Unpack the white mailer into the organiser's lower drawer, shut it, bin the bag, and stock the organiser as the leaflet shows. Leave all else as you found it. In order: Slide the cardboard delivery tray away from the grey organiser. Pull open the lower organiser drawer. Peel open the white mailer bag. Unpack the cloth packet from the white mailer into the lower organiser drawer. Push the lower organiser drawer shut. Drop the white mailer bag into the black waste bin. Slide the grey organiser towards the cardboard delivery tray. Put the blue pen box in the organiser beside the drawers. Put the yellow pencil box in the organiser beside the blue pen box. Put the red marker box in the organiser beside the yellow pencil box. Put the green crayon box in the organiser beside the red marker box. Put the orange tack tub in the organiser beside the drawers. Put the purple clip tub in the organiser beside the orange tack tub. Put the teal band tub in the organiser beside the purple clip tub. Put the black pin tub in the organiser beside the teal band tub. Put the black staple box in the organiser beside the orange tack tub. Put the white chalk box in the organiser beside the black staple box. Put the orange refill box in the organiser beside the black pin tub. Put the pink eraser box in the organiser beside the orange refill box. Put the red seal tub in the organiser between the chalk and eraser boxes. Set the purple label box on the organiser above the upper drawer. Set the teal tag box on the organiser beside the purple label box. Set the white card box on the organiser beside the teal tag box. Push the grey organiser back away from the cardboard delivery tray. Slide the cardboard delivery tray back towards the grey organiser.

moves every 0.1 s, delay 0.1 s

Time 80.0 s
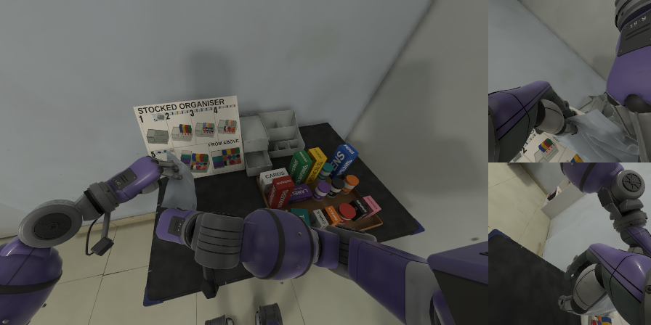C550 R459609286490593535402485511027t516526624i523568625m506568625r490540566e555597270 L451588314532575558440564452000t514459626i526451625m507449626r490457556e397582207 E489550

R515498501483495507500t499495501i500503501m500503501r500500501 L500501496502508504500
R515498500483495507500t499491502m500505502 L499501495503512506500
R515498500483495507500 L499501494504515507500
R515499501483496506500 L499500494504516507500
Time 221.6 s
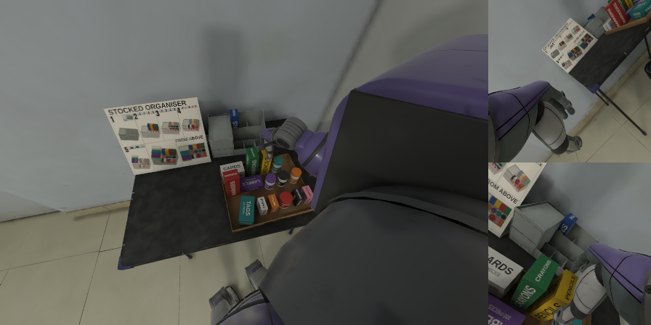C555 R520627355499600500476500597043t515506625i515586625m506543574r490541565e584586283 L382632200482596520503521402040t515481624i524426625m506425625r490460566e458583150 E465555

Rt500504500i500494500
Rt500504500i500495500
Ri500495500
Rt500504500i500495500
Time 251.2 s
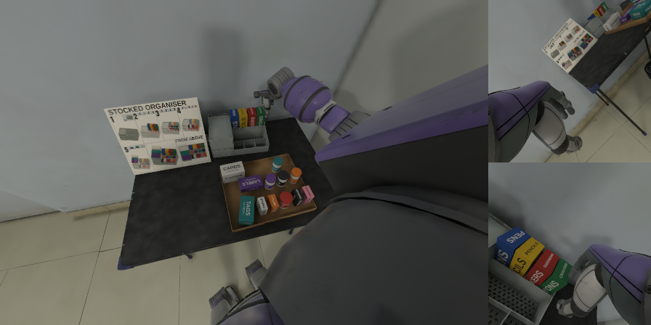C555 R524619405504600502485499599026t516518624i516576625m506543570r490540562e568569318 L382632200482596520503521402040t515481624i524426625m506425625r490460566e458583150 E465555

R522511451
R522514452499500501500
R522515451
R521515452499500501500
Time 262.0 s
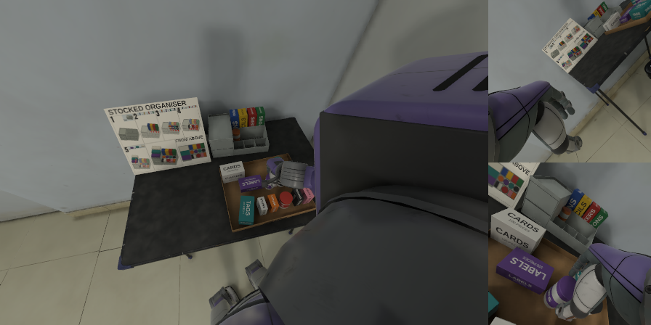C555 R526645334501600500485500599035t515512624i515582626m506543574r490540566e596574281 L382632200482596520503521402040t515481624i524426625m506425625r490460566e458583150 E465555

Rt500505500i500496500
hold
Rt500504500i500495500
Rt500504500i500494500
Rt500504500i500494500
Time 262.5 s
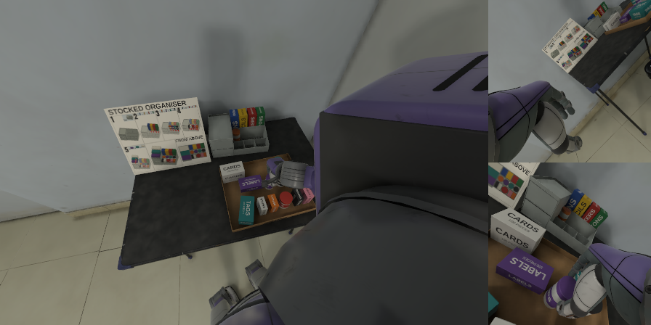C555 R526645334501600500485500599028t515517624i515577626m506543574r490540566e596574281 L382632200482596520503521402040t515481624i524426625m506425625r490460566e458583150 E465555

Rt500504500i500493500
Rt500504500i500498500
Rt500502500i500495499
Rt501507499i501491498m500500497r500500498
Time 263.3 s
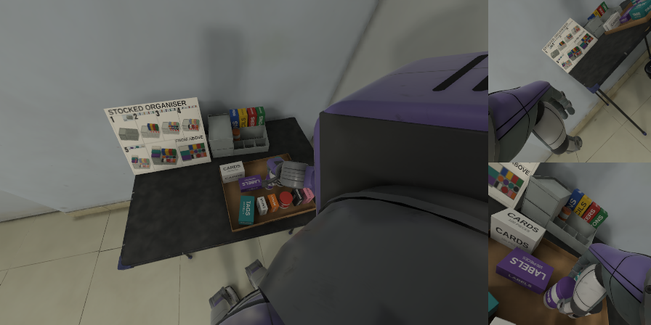C555 R526645334501600500485500599023t515519624i515571625m507544571r490540563e596574281 L382632200482596520503521402040t515481624i524426625m506425625r490460566e458583150 E465555

Rm500500497
R500498500m500500497r500501497
R499486502
R498473506501500500500m500500497r500501497
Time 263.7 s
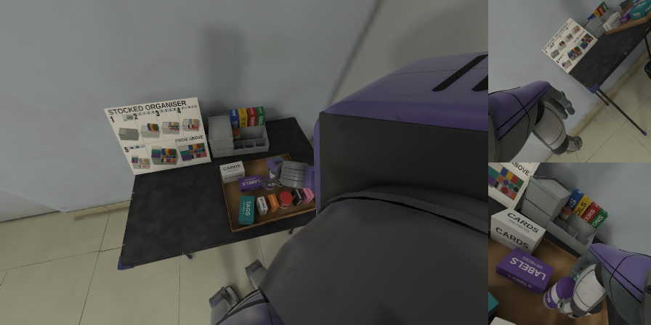C555 R526644334501600499485501599023t515520624i515571626m507544567r490541560e596574281 L382632200482596520503521402040t515481624i524426625m506425625r490460566e458583150 E465555

R494467516502500501500
R489468527503500501500m500500497r500501498e495494522
R485477538504500500500e486503524
R483489543504500500500e480511521
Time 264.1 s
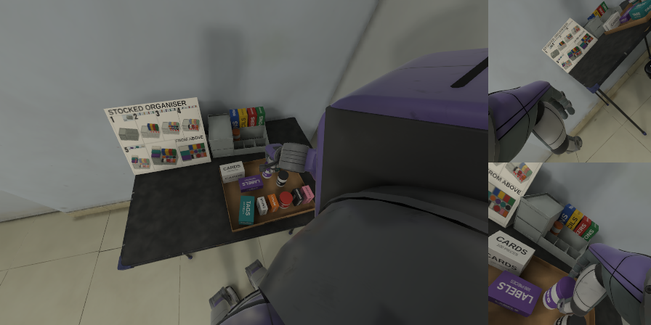C555 R522630345500600504485496599023t515520624i515571626m507544564r490542557e595571290 L382632200482596520503521402040t515481624i524426625m506425625r490460566e458583150 E465555

R482496546505500501500m500501499r500501499e476514519
R482502546505500501500
R482503547505500501500
R482504547505500501500
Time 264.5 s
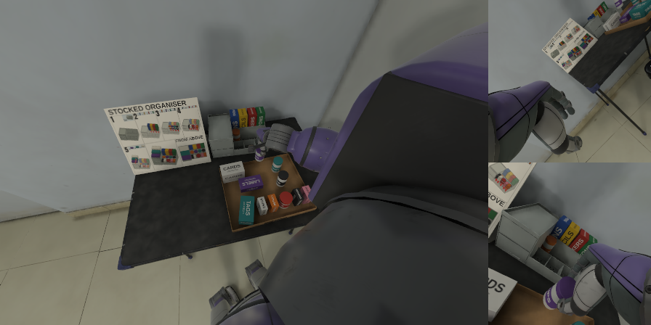C555 R514630365499599510486490598023t515520624i515571626m507545563r490543556e583578298 L382632200482596520503521402040t515481624i524426625m506425625r490460566e458583150 E465555

R482503547506500501500
R482503546506500501500
R483504545505500501500
R484504543505500501500
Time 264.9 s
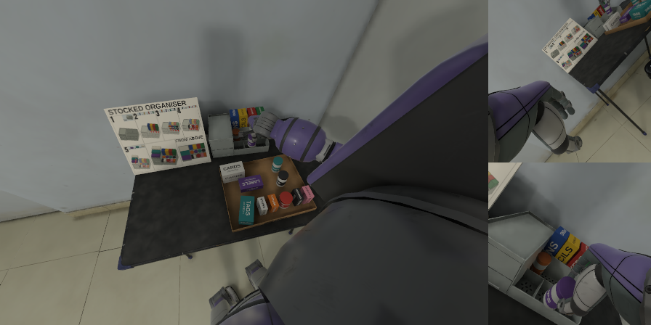C555 R506631383498599517486483598023t515520624i515571626m507545563r490543556e573581303 L382632200482596520503521402040t515481624i524426625m506425625r490460566e458583150 E465555

R487503534505500501500
R490502524
R495501512502500500500
hold
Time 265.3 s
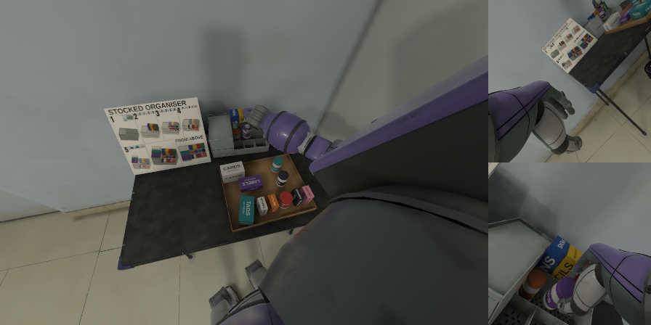C555 R501632397497598521486479597023t515520624i515571626m507545563r490543556e561583309 L382632200482596520503521402040t515481624i524426625m506425625r490460566e458583150 E465555

hold
hold
hold
hold
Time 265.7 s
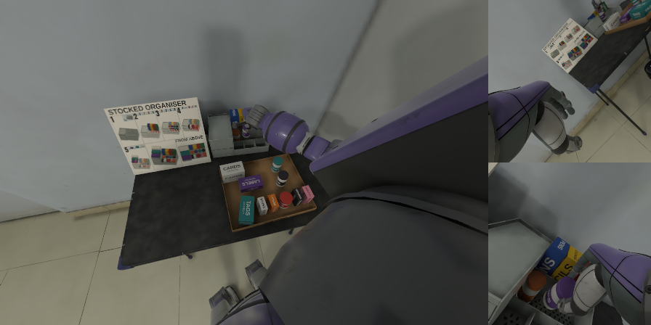C555 R501632397497597522486478596023t515520624i515571626m507545563r490543556e560583309 L382632200482596520503521402040t515481624i524426625m506425625r490460566e458583150 E465555

R501500500
hold
hold
hold
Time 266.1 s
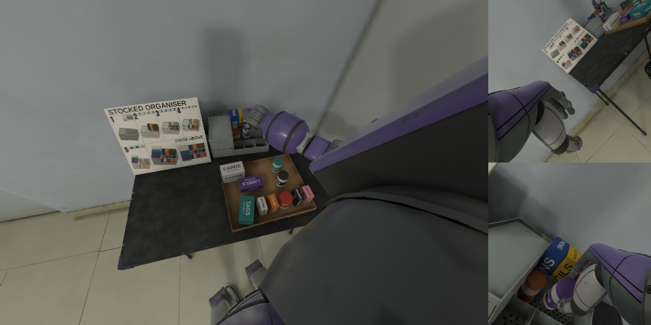C555 R501632397497597522486478596023t515520624i515571626m507545563r490543556e560583309 L382632200482596520503521402040t515481624i524426625m506425625r490460566e458583150 E465555

R497510501e496501501
R495519501e490504500
R493523502e486506499
R494521502e486505498
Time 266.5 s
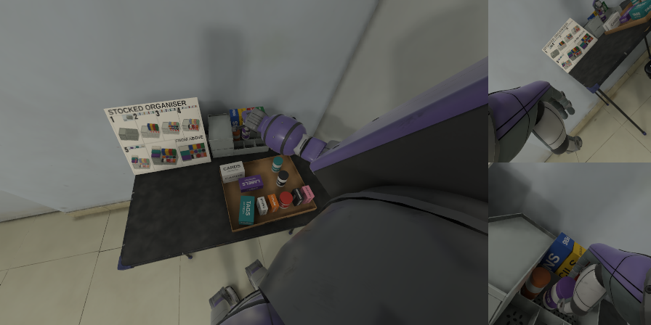C555 R500638397497598522486478596023t515520624i515571626m507545563r490543556e558583309 L382632200482596520503521402040t515481624i524426625m506425625r490460566e458583150 E465555

R496518501e489504498
R498511500t500507499i501493499e494503499
R500506500t500502500i500498500e497502499
Rt500499500i500501500e499500500
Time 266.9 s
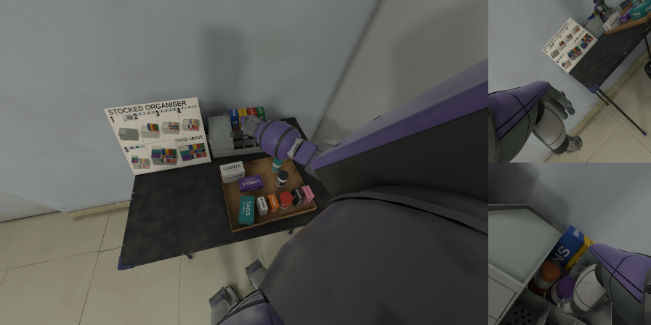C555 R498645398497598522486478596023t515520624i515572626m507545563r490543556e553585309 L382632200482596520503521402040t515481624i524426625m506425625r490460566e458583150 E465555

R500499500t500499500i500501500
Rt500498500i500502500
Rt500498500i500502500
Rt500498500i500502500
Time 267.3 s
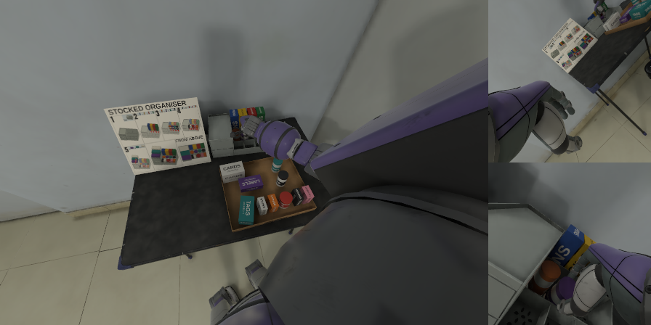C555 R498645398497597522486478596027t515517624i515574626m507545563r490543556e553585309 L382632200482596520503521402040t515481624i524426625m506425625r490460566e458583150 E465555

Rt500499500
Rt500501500
hold
hold
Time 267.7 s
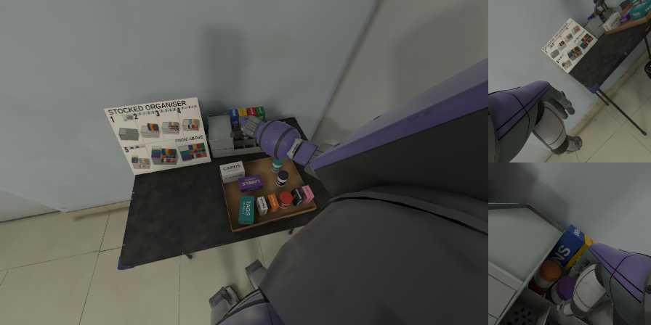C555 R498645398497597522486478596028t515517624i515575626m507545563r490543556e553585309 L382632200482596520503521402040t515481624i524426625m506425625r490460566e458583150 E465555

R501489498
R503479495t500498500i500501500
R511480486498500499500t500494500i500507500m500499505r500498504
R521488476496500499500m500498507r500499505
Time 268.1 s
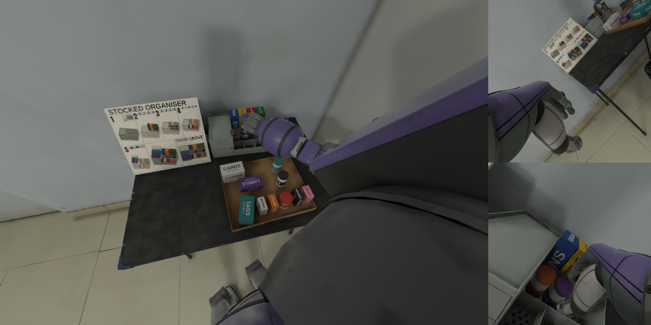C555 R501638395498598521486479597030t515516624i515577626m507544564r490543557e559584308 L382632200482596520503521402040t515481624i524426625m506425625r490460566e458583150 E465555

R527494469495500500500i500505499m500499509r500499505
R532497465494500500500r500499506e543489486
R533499464494500499500m500501504e543485486
R534499464494500499500r500499504
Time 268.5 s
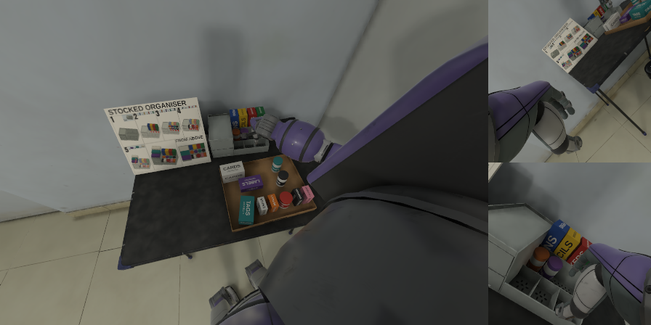C555 R512636382498599515486485598035t515512624i515582625m507543572r490541563e571582304 L382632200482596520503521402040t515481624i524426625m506425625r490460566e458583150 E465555

R533499464493500499500
R534499463493500499500m500500501
R533499464494500499500
R531499466494500500500
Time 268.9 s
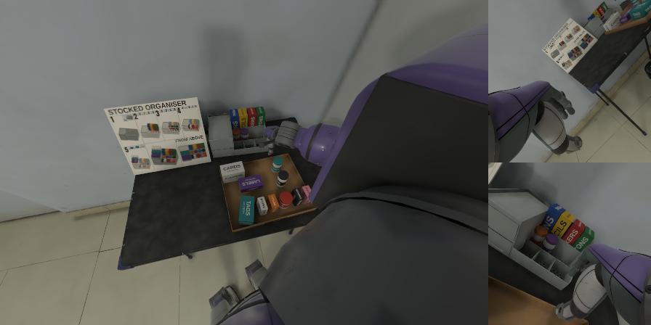C555 R526636366499600506486494599036t515511624i515582625m507544574r490540566e589573297 L382632200482596520503521402040t515481624i524426625m506425625r490460566e458583150 E465555

R525499473495500500500e524471493
R517500481496500499500e515479497
R508500491e507489499
hold
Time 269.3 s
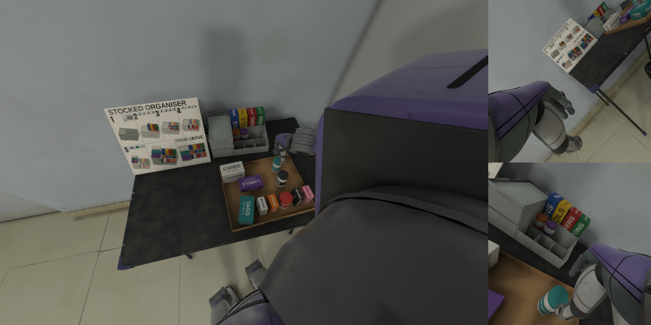C555 R536636356500600500485500599036t515511624i515582625m507544574r490540566e599562293 L382632200482596520503521402040t515481624i524426625m506425625r490460566e458583150 E465555

hold
hold
R501510499
R500520499
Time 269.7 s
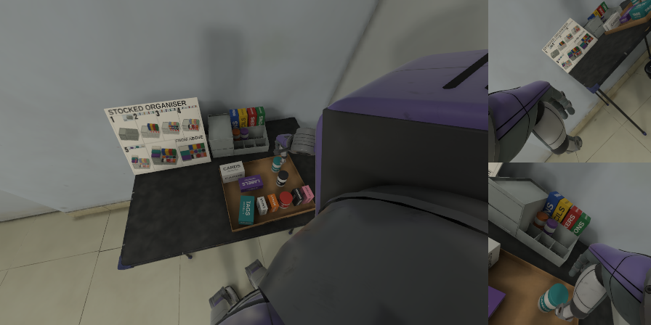C555 R536636356500600500485500599036t515511624i515582625m507544574r490540566e600561293 L382632200482596520503521402040t515481624i524426625m506425625r490460566e458583150 E465555

R500523500500501501500
R500519500
R500511500500500500500
R500504500
